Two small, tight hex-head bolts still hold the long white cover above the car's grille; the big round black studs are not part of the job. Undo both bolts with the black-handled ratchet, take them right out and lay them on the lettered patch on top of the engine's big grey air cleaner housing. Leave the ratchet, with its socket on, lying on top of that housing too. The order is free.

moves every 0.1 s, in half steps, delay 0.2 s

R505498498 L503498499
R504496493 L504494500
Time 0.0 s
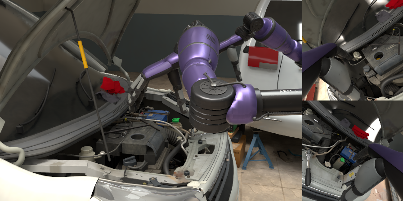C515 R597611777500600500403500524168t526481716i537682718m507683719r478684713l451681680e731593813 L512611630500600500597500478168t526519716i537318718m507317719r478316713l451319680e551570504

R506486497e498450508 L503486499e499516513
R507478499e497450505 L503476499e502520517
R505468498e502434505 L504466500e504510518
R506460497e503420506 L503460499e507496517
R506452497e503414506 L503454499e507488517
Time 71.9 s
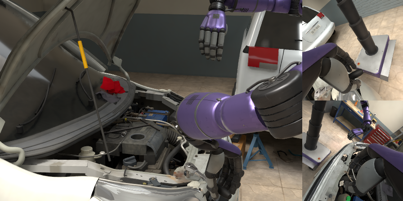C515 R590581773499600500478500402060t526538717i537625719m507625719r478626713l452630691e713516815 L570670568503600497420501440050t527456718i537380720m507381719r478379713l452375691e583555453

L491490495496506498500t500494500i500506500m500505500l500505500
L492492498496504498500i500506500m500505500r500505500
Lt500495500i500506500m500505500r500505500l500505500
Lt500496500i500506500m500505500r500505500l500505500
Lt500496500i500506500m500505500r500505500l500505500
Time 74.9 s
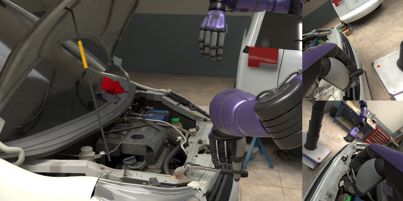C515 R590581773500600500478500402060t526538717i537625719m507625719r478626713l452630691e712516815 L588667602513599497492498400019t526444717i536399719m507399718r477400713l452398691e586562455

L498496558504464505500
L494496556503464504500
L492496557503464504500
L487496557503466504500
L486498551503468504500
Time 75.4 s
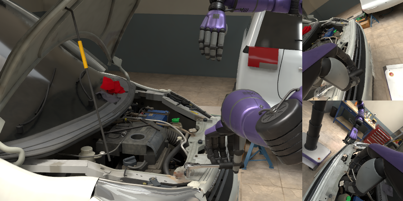C515 R590581773500600500478500402060t526538717i537625719m507625719r478626713l452630691e712516815 L587667618512599502527499404019t526444717i537399719m507399718r478400713l452398691e591577463

L493506533500480509500
L505512512497494514500t501468490
L508508502
hold
L504498500
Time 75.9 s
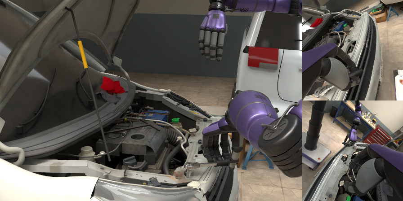C515 R590581773500600500478500402060t526538717i537625719m507625719r478626713l452630691e712516815 L584669626506600502542499409019t526444717i537399719m507399718r478400713l452398691e595586471

hold
L504498500t500476493i499514495m500506498r501504499
Lt500492498i499505498m500502499r500501500
Lt500501500i500499500m500499500r500499500l500499500
Lt500502500i500498500m500498500r500498500l500497500
Lt500503500i500497500m500497500r500497500l500496500
L503498499t500503500i500496500m500496500r500496500l500495500
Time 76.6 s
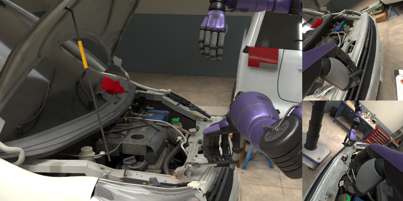C515 R590581773499600500478500402060t526538717i537625719m507625719r478626713l452630691e713516815 L585669626506600503542500409022t526446718i537397719m507397718r478399713l452398691e595587471

Lt501510500i500486500m500489500r500483499l499483500
Lt501514499i500483500m500481500r500482499l499482500
Lt500509500i500487500m500486501l501486500
Lt500502500i500495500r500494500l501493499
hold
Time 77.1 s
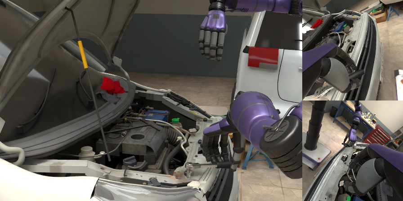C515 R590581773499600500478500402060t526538717i537625719m507625719r478626713l452630691e712516815 L585669626506600503542500409052t527459717i537380719m507380719r478380713l451378692e595587471

Ll499498500
hold
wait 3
L501498498
L489496494498500504500
L479494488496500507500
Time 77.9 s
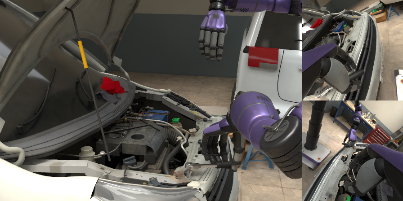C515 R590581773499600500478500402060t526538717i537625719m507625719r478626713l452630691e712516815 L584669626506600503542500409055t527459718i537378719m507377719r478377713l452373691e595587471

L468492483495500509500
L463490480494500511500
L460490478493500512500
L460490481495500513500e478478502
L464490483496500511500e480480503
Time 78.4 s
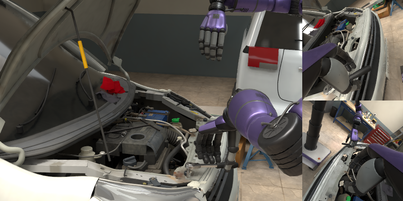C515 R590581773499600500478500402060t526538717i537625719m507625719r478626713l452630691e713516815 L574667621497600498542500409055t527459718i537378719m507377719r478377713l452373691e593584469

L470492484495500509500
L474494486496500507500
L481494489497500505500
L491496495498500504500
hold
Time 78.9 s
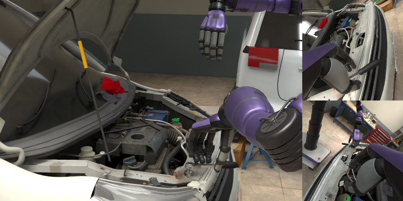C515 R590581773499600500478500402060t526538717i537625719m507625719r478626713l452630691e713516815 L565665617489599495542500409055t527459718i537378719m507377719r478377713l452373691e591580467

L503500499
hold
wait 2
L504500500499502502500t500495500i500505500m500505500r500505500l500505500
L505502498
Lt500495500i500505500m500505500r500505500l500505500
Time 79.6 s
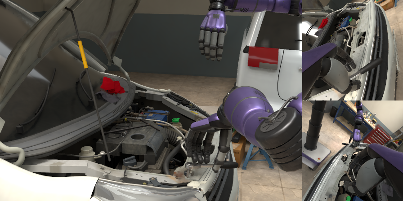C515 R590581773499600500478500402060t526538717i537625719m507625719r478626713l452630691e712516815 L565665617488599495542500409054t527458718i537378719m507378719r478377713l452373691e591580468

L504502497498502499500t500496500i500505500m500505500r500505500l500505500
Lt499496500i500505500m500505500r500505500l500506500
L503502499499502502500t499496500i500505500m500505500r500505500l500506500
Lt500496500i500505500m500505500r500505500l500506500
L505502498t500495500i500505500m500505500r500505500l500506500
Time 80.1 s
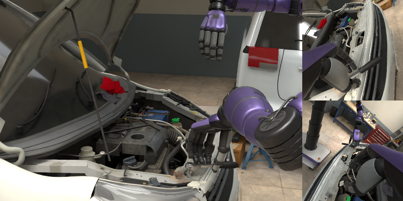C515 R590581773499600500478500402060t526538717i537625719m507625719r478626713l452630691e713516815 L565666616488599494540499409038t526451718i537387719m507387719r478386713l451383691e591580468

Lt500495500i500505500m500505500r500505500l500506500
Lt500495500i500505500m500505500r500505500l500506500
Lt500495500i500505500m500505500r500505500l500506500
Lt500495500i500505500m500506500r500505500l500506500
L503498499t500495500i500505500m500506500r500505500l501506500
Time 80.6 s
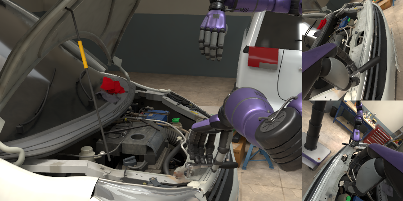C515 R590581773499600500478500402060t526538717i537625719m507625719r478626713l452630691e712516815 L565667616487599494540499408022t527443718i537395720m507395720r478394713l451393691e591580468

Lt500495500i500506500m500506500r500505500l501506500
Lt499500500i500506500m500500499r500499500l500506500
Lt500498499i500501499m500502499r500501500
Lt501486496i499505498m500504498r501502499
Lt502473492i499511496m500508498r501503499
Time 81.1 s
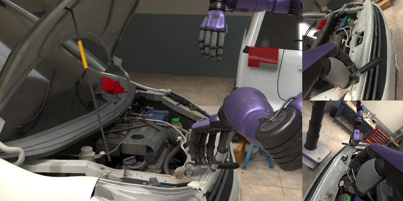C515 R590581773499600500478500402060t526538717i537625719m507625719r478626713l452630691e712516815 L565666616487599494540499408013t526440718i537402720m507400719r478398713l452402691e591580468

Lt503466488i499516494m500510496r501505498
Li499517493
Lt503468488i498518493m501511495
hold
hold
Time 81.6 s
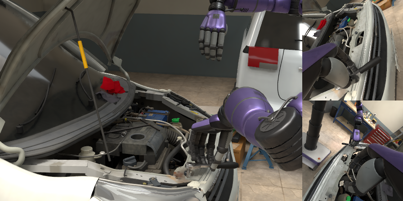C515 R590581773499600500478500402060t526538717i537625719m507625719r478626713l452630691e712516815 L565666616487599494540500408009t527436717i536401719m507401720r479399713l452403691e591580468

L499494497501500494500
L496484495504500489500
L491466495507498483500
L489450496510498482500
L481430506510500490500
L475426516508500498500
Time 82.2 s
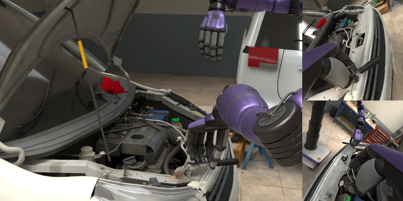C515 R590581773499600500478500402060t526538717i537625719m507625719r478626713l452630691e713516815 L564661616498600498539499408009t527436717i536401720m507401719r479401712l452404691e589574464

L460432531511500504500i499520493r500501500e473474515
L448450540514502508500e477484522
L442462543516504509500e480492523
L440464543518504510500e483494523
L440462543519504511500e486494522
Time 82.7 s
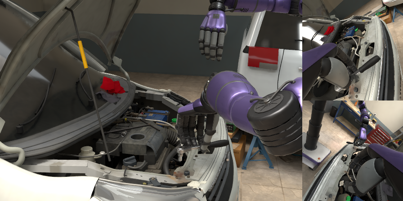C515 R590581773499600500478500402060t526538717i537625719m507625719r478626713l452630691e713516815 L552647625496599509536510407009t527436717i536400720m507402719r479402712l452404691e584569465

L442462543519504511500e485496524
L442466543519502511500e486498526
L440470543521502512500e486500529
L438478543521502512500e484500533
L438490543521502512500
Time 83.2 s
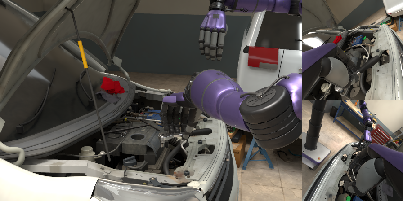C515 R590581773499600500478500402060t526538717i537625719m507625719r478626713l452630691e713515815 L534639638490596526530528409009t527436717i536400720m507402719r479402712l452404691e580567470

L438498546521502512500
L441498545521504512500
L452496538518502510500
L465494531514500508500
L478494531514502508500t501469488m501511495
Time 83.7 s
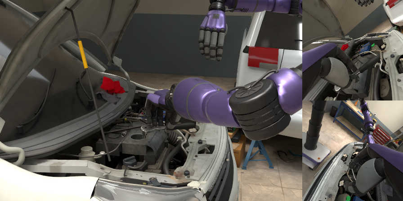C515 R590581773499600500478500402060t526538717i537625719m507625719r478626713l452630691e713516815 L517639652485589542523545414009t527436717i536401720m507402719r479402712l452404691e575564479

L482494529512502507500e441410559
L479496518507498504500e436390567
L473496508504496505500
L483492507503498504500
L490494510502500505500
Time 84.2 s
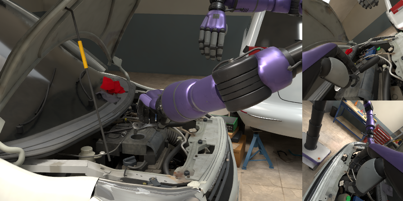C515 R590581773499600500478500402060t526538717i537625719m507625719r478626713l452630691e713515815 L509639659483584552520555419009t527436717i536401720m508402719r479402712l452404691e564546488

L489496512503500504500
L488496514503500504500
L476498519504500505500e477466576
L456502531510502508500
L443502542513502509500
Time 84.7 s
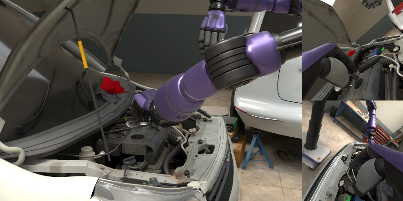C515 R590581773499600500478500402060t526538717i537625719m507625719r478626713l452630691e713516815 L502639663480580556517559421009t527437717i536401720m508402719r479402712l452404691e560539498

L445506543512504507500
L457514536510502508500
L472526521505498507500
L490536510502496505500
L499536502e522564544
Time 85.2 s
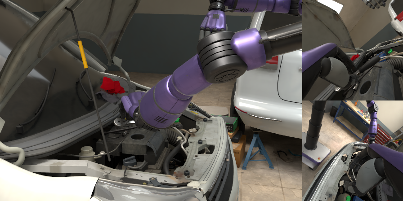C515 R590581773499600500478500402060t526538717i537625719m507625719r478626713l452630691e713516815 L488643674480572567510569428009t527437717i536401720m508402719r479402712l452404691e559542521

L504526497e519554531
Le512532527
L505498496t500469489m500511495r499500500
hold
L506498497500498500500
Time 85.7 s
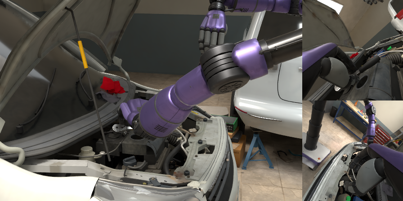C515 R590581773499600500478500402060t526538717i537625719m507625719r478626713l452630691e713515815 L487649674478571566510570429009t527437717i536401720m507402719r478402712l452404691e562549523

L505500496
L506502494501502503500
L506506494500504504500e510528540
L506508497500504504500e512532541
L507510495500504504500e513528543
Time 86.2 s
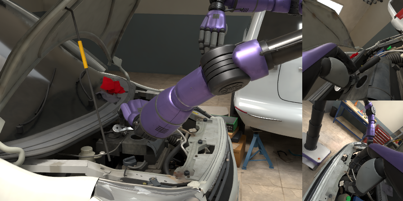C515 R590581773499600500478500402060t526538717i537625719m507625719r478626713l452630691e713515815 L487650674477571567508570429009t527437717i536401720m507402719r478402712l452404691e562551523

L507506495500502504500
L506506494500502504500
L506506497500502504500
hold
L505498498
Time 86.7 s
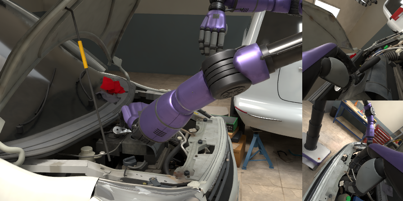C515 R590581773499600500478500402060t526538717i537625719m507625719r478626713l452630691e713516815 L488654673477570567503570428009t527437718i536401720m507402719r478402712l452404691e563554525

L506496497498500499500
hold
hold
L504500500t500482494i500511496m500506497
L505498503t500498500i500501500m500501500
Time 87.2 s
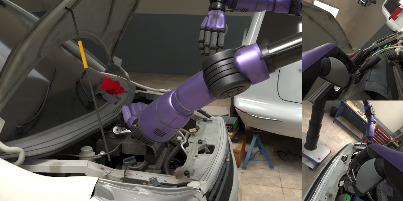C515 R590581773499600500478500402060t526538717i537625719m507625719r478626713l452630691e713516815 L488654674477571567503569428009t527437718i536401720m507402719r478401712l452404691e563553525

L507494504t500501500i500499500m500499500r500498500l500498500
L504490505t500502500i500497500m500497500r500497500l500497500
L504492505t500502499i500496500m500496500r500495500l500496500
L504494500t500504499i500492500m500492500r500493500l500490500
L507496488t500511499i500488500m500487500r500488500l501487500
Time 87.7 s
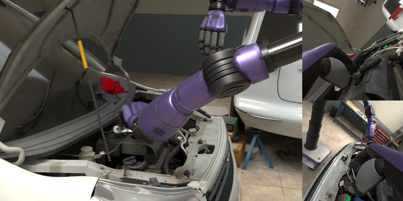C515 R590581773499600500478500402060t526538717i537625719m507625719r478626713l452630691e713516815 L488652675477571567503569428016t527442718i537398720m507399719r478398712l452401691e563553526

L509494475t500511500l501489500
L512490466t499508499l500490500
L512482461
L510466465t499501500
L509450475t500496501
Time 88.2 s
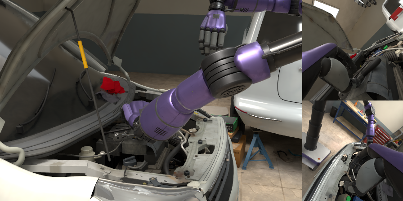C515 R590581773499600500478500402060t526538717i537625719m507625719r478626713l452630691e713516815 L489650669476571566503569428042t526454717i537387720m507386719r478386712l452383691e562550517

L511438483495502497500t500495501e483446498
L518436485489502496500e477426501
L522436489482502495500t500498500
L525444491479502493500
L523450495479502493500
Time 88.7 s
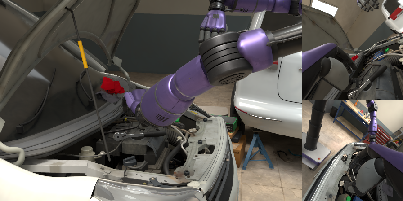C515 R590581773500600500478500402060t526538717i537625719m507625719r478626713l452630691e712516815 L493634664477576560504563422037t526450718i537386720m507386719r478386712l452382691e558534504

L522458494483502493500
L518464496487502495500
L516474495489502496500
L510486499493502496500
hold
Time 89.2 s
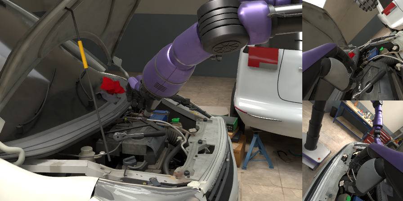C515 R590581773500600500478500402060t526538717i537625719m507625719r478626713l452630691e712516815 L497624662480586548506550413037t526450718i537386720m507386719r478386712l452382691e555514503

L504502500
hold
hold
hold
L507500499
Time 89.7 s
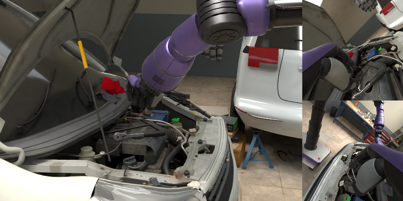C515 R590581773499600500478500402060t526538717i537625719m507625719r478626713l452630691e713516815 L498623662482586547506549413037t526450718i537386720m507386719r478386712l452382691e555511505

hold
hold
hold
L504500500
hold
Rt500499500i500503501m501499499
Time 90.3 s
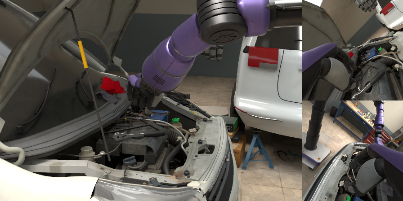C515 R590581773499600500478500402060t526538717i537625719m507625719r478626713l452630691e713516815 L498623662482586547506549413037t526450718i537386720m507386719r478386712l452382691e555511505

Rt500487503i498517504m501484490r500491496l501498500
Rt500472503i494537503m502458460r501467476l505474493 L505500498
Rt500455500i491542499m503458434r503448442l511444465
Rt501464498i492536495m502476435r504457420l510444433
Rt501473496i496521495m502493461r502483435l504471429
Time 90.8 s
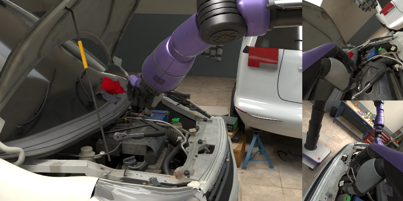C515 R590581773499600500478500402079t526517721i533654723m508591690r479600696l456611686e713516815 L498623662482586547506549413037t526450718i537386720m507386719r478386712l452382691e555511505

Rt500488497m501497485r501499466l500495457
Rm501499490r500502492l501501486
Rm500500493r500500497l501500497
Rr500500498l501500497 Lt500502500i500497500m500502499
Rl501500497 Lt499516503i498480504m501514490r501508496l500502499
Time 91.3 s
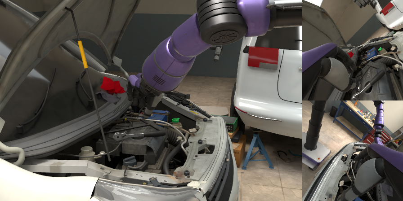C515 R590581773499600500478500402121t526482716i527683717m511576632r482570618l462567609e713516815 L498623662482586547506549413037t526450718i537386720m507386719r478386712l452382691e555512505

Rl501501497 Lt500540504i495456504m502536458r503531474l506522490
Lt501551501i492449499m504536429r504542442l511543465
Lt501549495i492456493m502518432r503531417l510544435
Lt500531494i496475493m501501464r502509438l505521433
Li498489496m501500488r501500474l501504454
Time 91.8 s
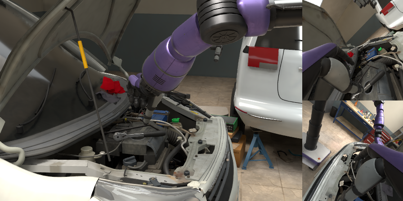C515 R590581773499600500478500402122t526482716i527683717m511576630r483570616l463568605e713516815 L498623662481586547506548413089t526496721i530336722m510426658r481427665l460420666e555512505

Rl500500499 Lt500505499i499497499m501499493r500500496l501500486
Lr500500496l501500497
Lr500500496l500500497
Lr500500497l500499495
Ri500499500 Lt500497501i500501500r500499498l500500497
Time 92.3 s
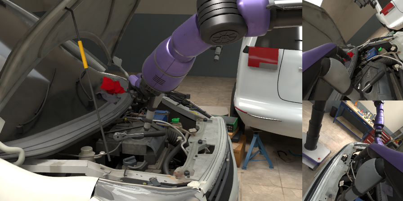C515 R590581773499600500478500402122t526482716i527683717m511576630r483570616l463568604e713516815 L498623662482586547506549413122t526519716i526317717m511424630r483431619l463432608e555512505

R499504490t500508501i499491502 L507502495498496499500t500489502i500509502
R495514477499502502500t500511501i499488502e459510496 L513506489497494496500t500486502i500515502
R492522461t500512501i500483501 L520512481497490494500t500488500i500517501
R486526451499502502500t500513500i500487500 L524514477498488492500t500491499i500512500
R485532444t500512500i500489500 L527518476498486492500t500491500i500511500
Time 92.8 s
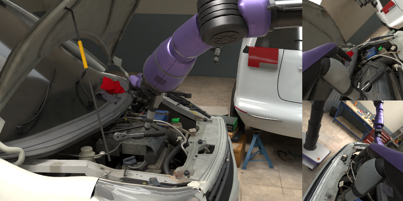C515 R589583770499600500477500403106t527491718i526671719m511576630r483570616l463568604e711516815 L499624660482588545509547412102t526506718i526331720m511424630r483430616l463432605e555514501

R483536443497502501500t500512500i500488500 L529518477497484489500t500488500i500512500
R483536440t500512500i500488500 L531520476497486489500t500488500i500512500
R483536440498502504500t500512500i500488500 L531518476498486492500t500490500i500512500
R484534439497502505500t500511500i500488500 L530518475498486492500t500490500i500512500
R484534439t500510500i500488500e451524489 L530518475498486492500t500490500i500512500
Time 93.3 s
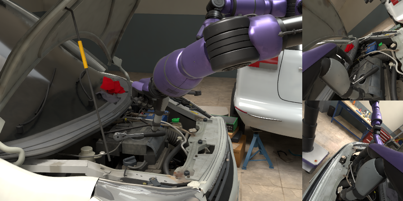C515 R583593754500600499476499403076t527511718i526650719m511576630r483570616l463568604e704521814 L504629652484592537527540412075t526489718i527351719m511424630r483430616l463432605e562534485

R483536440496502503500t500510500i500488500 L527516476497486489500t500490500i500512500
R483536440496502503500t500510500i500488494 L529518477496486491500t500490500i500512493
R483538440t499510500i500488487 L527516476496486491500t500490500i500512486
R482536438497502505500t500510495i502488480 L531518476494486490500t500490497i502512480
R481536435t500510489i502491485 L528518474494484490500t500490490i501505489
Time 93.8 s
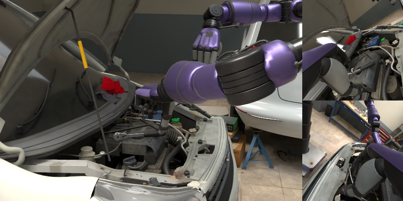C515 R578604738500600497474498403049t527527718i527628715m511576630r483570616l463568604e695527812 L510633644487594531544533417049t526473718i527373715m511424630r483430616l463432605e568548477

R483540436497502505500t501508486i501497493e447534480 L531520473494484490500t501491485i501503493
R481542435t499503493i500498498e444532478 L529520472493486492500t500495489i500502498
R481538435t500503495i500499500e443534475 L529520472492486493500t501497493
R484536439496500503500t501505491e444536474 L529520472492486493500t501496492i500501500
R484536441t502505491 L528518474492486493500
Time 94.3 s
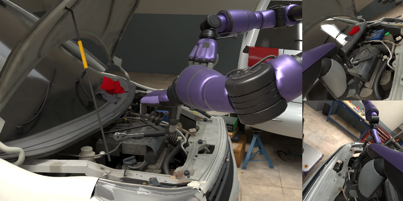C515 R571615720499600496473496404031t526540705i529618698m511576630r483570616l463568604e684533808 L516638635491596525560525424030t527459703i529382698m511424630r483430616l463432605e574556473

R483538440t502504495 L527518476492486493500t501496496
R483538440t500500503i500497499m500500499r500500499 L527518476491486495500t500499503i501503499m500500499r500500499l500500499
R483538440497502505500t500504503i501493498m500500495r500501496l501501496 L526518473492488493500t500496503i501506498m500500495r500499495l500499496
R483536440t500501499i500500499m500501500r500501500l501500500 L527518476492488493500t500499500i500501500m499500500r500499500l501500500
R484538439t501501497i500502501r500500501e447534464 L527520476492486493500t501499497i499497501r500500501l501500501
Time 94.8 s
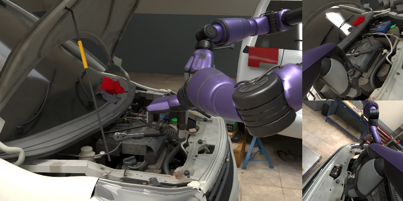C515 R566626703500600495473495404025t528545698i529616698m511576629r483570615l463568604e673541802 L522643627492598518573518434025t528455698i529384698m511424629r483430615l463432604e578562470

R482538438e444532460 L528520474492484493500m500500503
R482538438500498504500m500500501e447534460 L527520471491484495500
R483536440 L529520472491486495500
R485538444498498504500 L528520474492486498500
R483536447 L525518475494486499500
